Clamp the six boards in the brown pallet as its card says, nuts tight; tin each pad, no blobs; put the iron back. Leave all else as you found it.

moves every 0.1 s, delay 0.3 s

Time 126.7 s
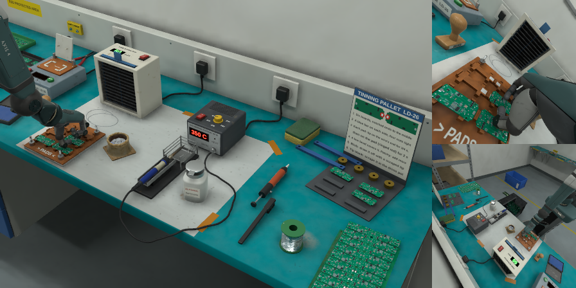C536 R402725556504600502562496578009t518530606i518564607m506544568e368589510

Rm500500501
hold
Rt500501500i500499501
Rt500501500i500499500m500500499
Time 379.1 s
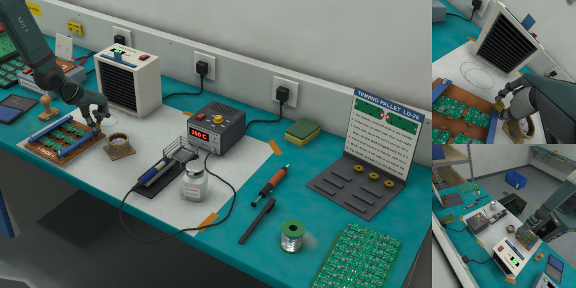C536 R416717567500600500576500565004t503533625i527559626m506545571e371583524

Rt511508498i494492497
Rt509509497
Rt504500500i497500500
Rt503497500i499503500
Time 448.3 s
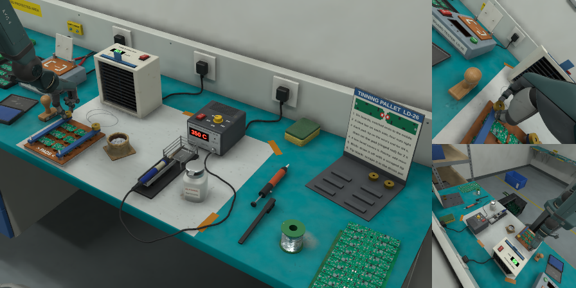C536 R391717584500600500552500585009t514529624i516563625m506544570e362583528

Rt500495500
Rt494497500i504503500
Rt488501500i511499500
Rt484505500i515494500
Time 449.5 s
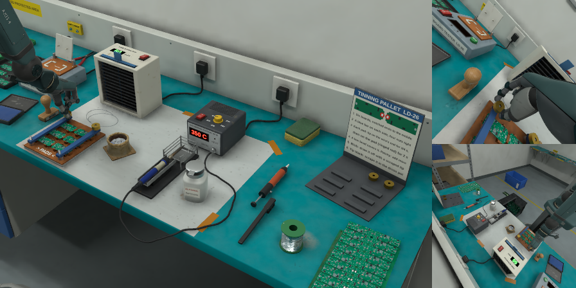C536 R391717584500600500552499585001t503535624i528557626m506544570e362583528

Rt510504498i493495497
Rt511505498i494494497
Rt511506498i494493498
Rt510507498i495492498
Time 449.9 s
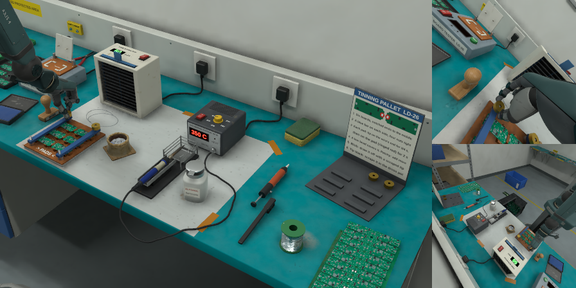C536 R391717584500600500552500585005t506532624i524560626m506544570e362583528

Rt509508498i497492498
Rt505499500i498501500
Rt503496500i499504500
Rt502495500i499505500
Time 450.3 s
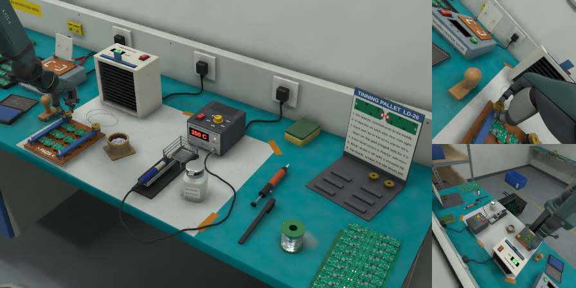C536 R391717584500600500552499585010t514529624i516563626m506544570e362583528

Rt497496500i502504500
Rt490499500i508501500
Rt484504500i513496500
Rt485508499i514493499
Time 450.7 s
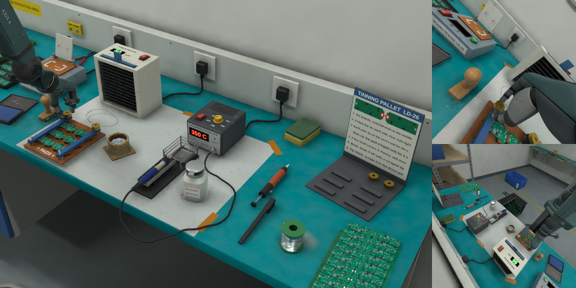C536 R391717584500600500552500585016t517524625i516567626m506544570e362583528

Rt492509499i508492499
Rt500509500i500491499
Rt506510500i495490498
Rt507509500i494490498
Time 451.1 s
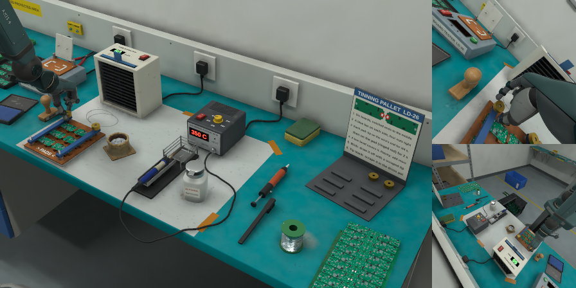C536 R391717584500600500552500585008t500530624i531561625m506544570e362583528

Rt508505500i496494498
Rt508504499i496494498
Rt509504498i495495497
Rt510504498i494495497
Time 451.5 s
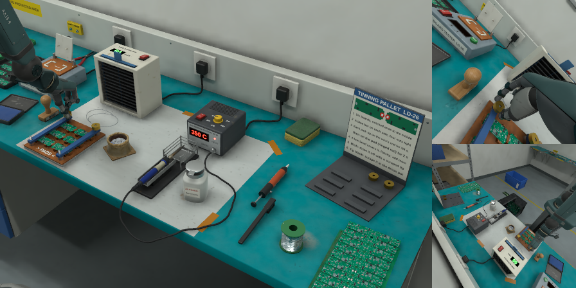C536 R391717584500600500552499585001t503535625i528557626m506544570e362583528

Rt511504498i493495497
Rt511505498i493494497
Rt511507498i494493497
Ri496492498
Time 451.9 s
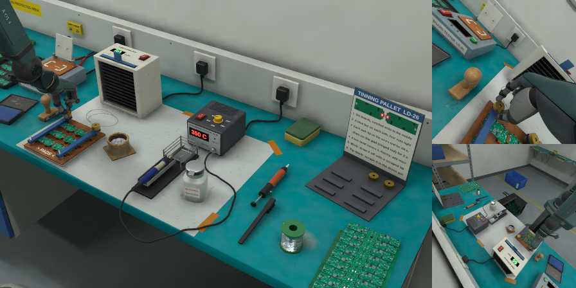C536 R391717584500600500552500585007t507531624i523561625m506544570e362583528

Rt508509498
Rt504498500i498502500
Rt502495500i498505500
Rt499495500i499505500
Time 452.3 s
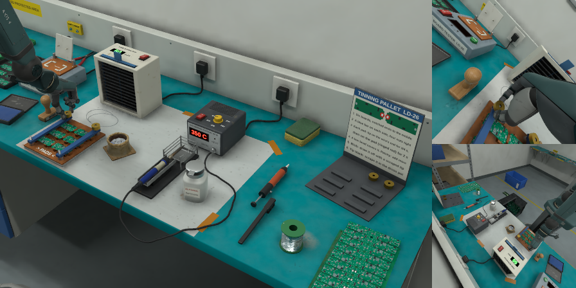C536 R391717584500600500552500585010t515529624i516563626m506544570e362583528

Rt493497500i506502500
Rt487502500i512498500
Rt484506500i515494500
Rt489508500i511493500
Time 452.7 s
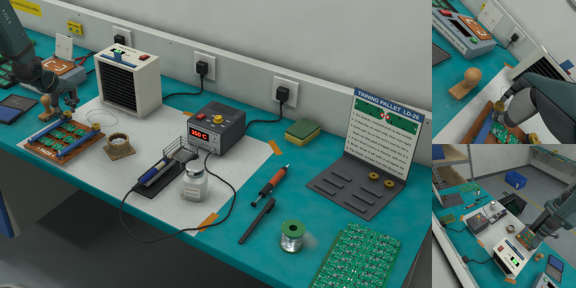C536 R391717584500600500552500585017t515524624i516567626m506544570e362583528

Rt496509500i503492499
Rt504510499i496490498
Rt508510499i494489497
Rt508505499i495493498
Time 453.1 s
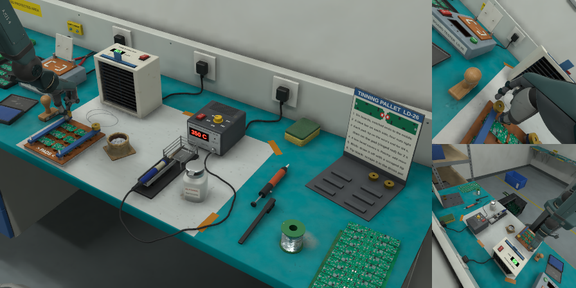C536 R391717584500600500552500585006t500531625i531560626m506544570e362583528

Rt508504500
Rt508504499i495494498
Rt509504499i494495498
Rt510504498i493495497
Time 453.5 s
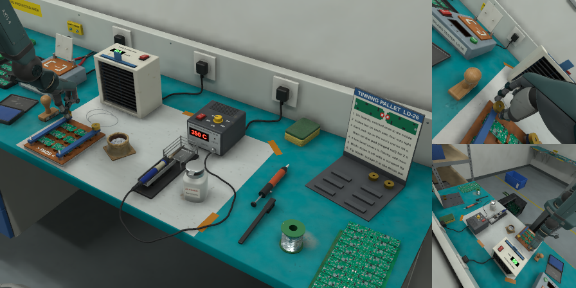C536 R391717584500600500552499585002t503534624i528558626m506544570e362583528

Rt511505498i493494497
Rt511507498i494493497
Rt510508498i495492498
Rt509509498
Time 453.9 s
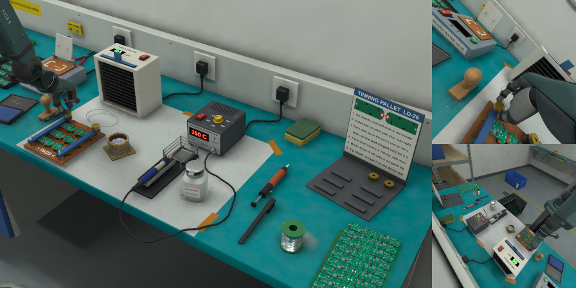C536 R391717584500600500552500585008t508530624i521561626m506544570e362583528

Rt506498500i498502500
Rt504495500i499504500
Rt502495500i499505500
Rt496497500i503503500
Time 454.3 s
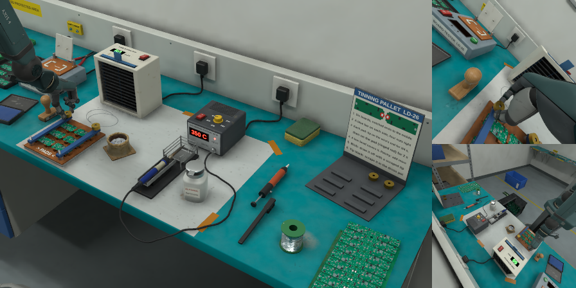C536 R391717584500600500552500585010t514529624i515563626m506544570e362583528

Rt489500500i510500500
Rt484505500i514495500
Rt486507500i514493500
Rt493508500i506492499
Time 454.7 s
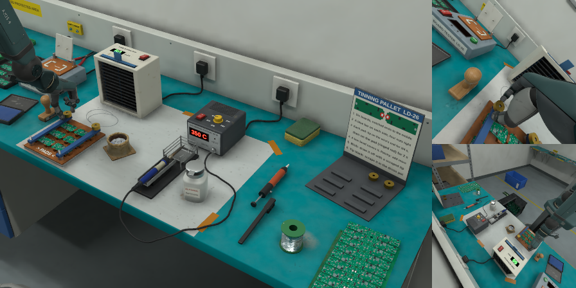C536 R391717584500600500552500585016t512524624i519567626m506544570e362583528

Rt502510499i499491498
Rt507511499i494490497
Rt509507499
Ri495494498
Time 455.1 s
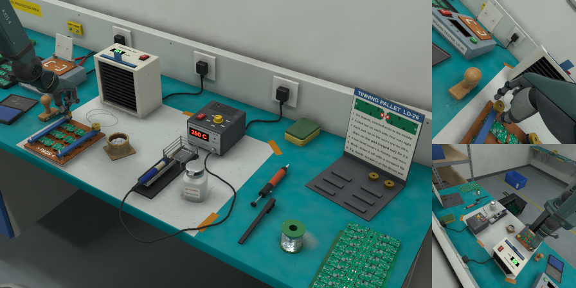C536 R391717584500600500552500585004t500533625i530558625m506544570e362583528

Rt507503499
Rt509503499i495495498
Rt510503499i494495498
Rt511504499i493495498
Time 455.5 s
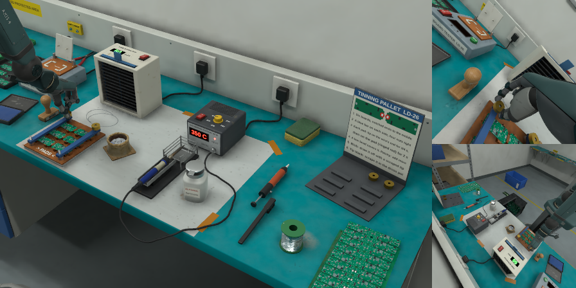C536 R391717584500600500552500585002t503535624i527558625m506544570e362583528

Rt512505498i493494497
Rt513506498i494494497
hold
Rt509498501i497501500
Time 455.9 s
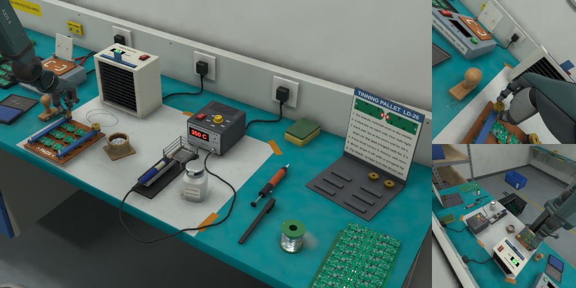C536 R391717584500600500552499586007t506531624i521561626m506544570e362583528

Rt507496500i498503500
Rt506495500i498505500
Rt500497500i500503500
Rt492499500i507501500
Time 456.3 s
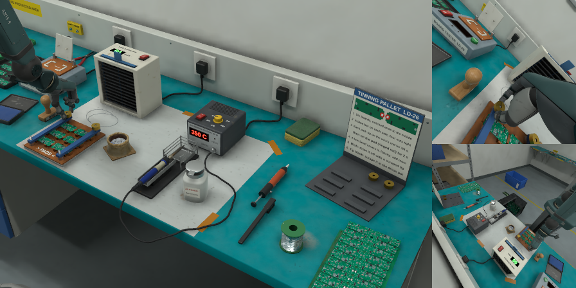C536 R391717584500600500552500586013t514527624i516564626m506544570e362583528

Rt486503500i513497500
Rt484507500i514494500
Rt490508500i509493500
Rt498509500i502492499
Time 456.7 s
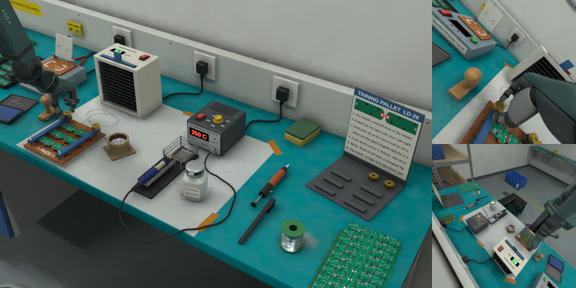C536 R391717584500600500552500585016t509525624i522566626m506544570e362583528

Rt505510499i496490498
Rt508510499i494490497
Rt508505500i495493498
Rt508504500
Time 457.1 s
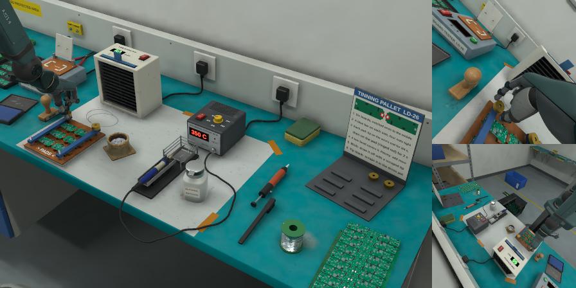C536 R391717584500600500552500585002t501534624i530558625m506544570e362583528

Rt509503499i495494497
Rt510504499i494494497
Rt512504498i493494497
Rt513504499i493494498
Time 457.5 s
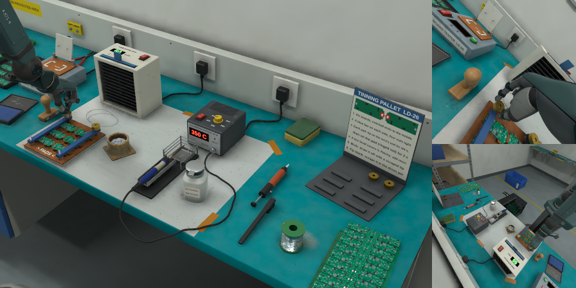C536 R391717584500600500552499585002t503534624i527559626m506544570e362583528

Rt513505499i493493498
Rt511507498
Rt510508498
Rt507506498i499494498
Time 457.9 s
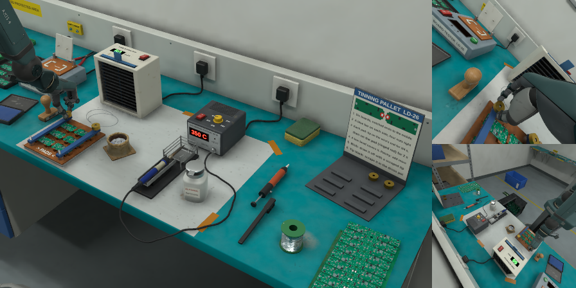C536 R391717584500600500552499585008t509530624i519562626m506544570e362583528

Rt506500500i499500499
Rt506495500i498505500
Ri499505500
hold
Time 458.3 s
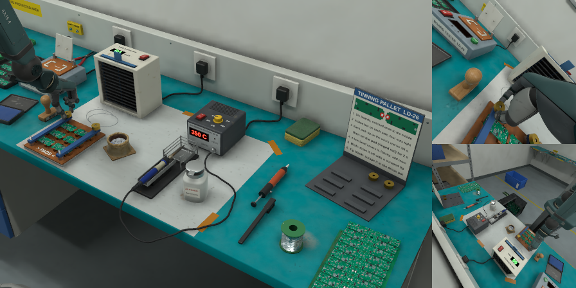C536 R391717584500600500552500586010t511529624i516563626m506544570e362583528

Rt500498500
Rt499499500
Rt500501500
Rt499501500m500500502
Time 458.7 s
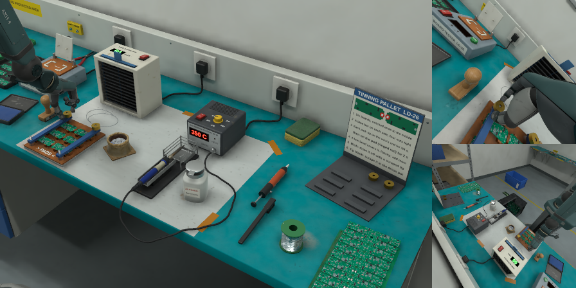C536 R391717584500600500552500585017t517524624i515568626m506544570e362583528

Ri500501499
Rm500500502
Ri500501500m500500502
hold
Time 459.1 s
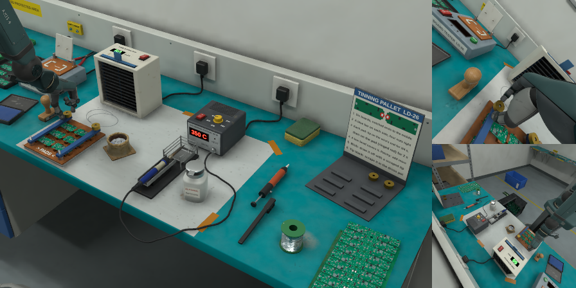C536 R391717584500600500552500585017t516525624i515568626m506544571e362583528

Rm500500502
hold
Rt500498500i500501500m500499501
R500496500m500499501
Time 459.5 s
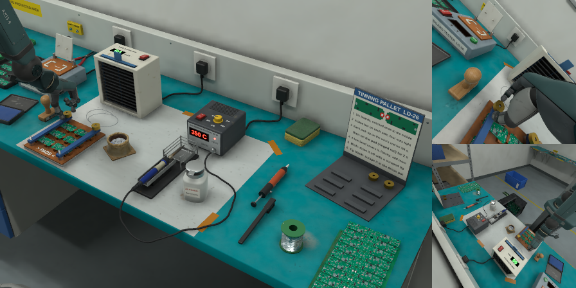C536 R391717584500600500552500585017t515525624i515569626m506544573e362583528

R500491500
R501482499
R504471498500501500500
R509461497500502500500
